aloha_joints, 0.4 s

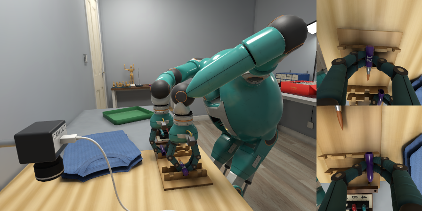R joints 116 -8 -70 32 -99 87 -105, 500 214 36, 0 1 -100, 98 -19 -1, 11, tips 0 -13 145, 12 15 147, -12 14 147. L joints 128 87 -124 105 -77 58 25, 485 363 36, 0 -1 -100, 98 -19 1, 11, tips 0 14 145, 12 -14 147, -12 -14 146. Torso joints 387. Base. Camera 732 878 365, -31 -93 -21, -95 32 -4
[2.239, 1.510, -2.164, 1.836, -1.352, 1.009, 0.433, 0.09, 0.000, 0.014, 0.145, 0.012, -0.014, 0.147, -0.012, -0.014, 0.146, 2.022, -0.136, -1.222, 0.561, -1.726, 1.510, -1.838, 0.08, 0.000, -0.013, 0.145, 0.012, 0.015, 0.147, -0.012, 0.014, 0.147, 0.387, 0.000, 0.000, 0.000]

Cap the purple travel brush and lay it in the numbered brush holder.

[2.262, 1.529, -2.156, 1.857, -1.364, 1.029, 0.438, 0.00, 0.000, -0.005, 0.136, 0.012, 0.003, 0.140, -0.012, 0.001, 0.140, 1.942, 0.066, -1.199, 0.942, -1.747, 1.416, -1.675, 0.00, 0.000, 0.007, 0.135, 0.012, -0.002, 0.140, -0.012, -0.004, 0.139, 0.387, 0.000, 0.000, 0.000]
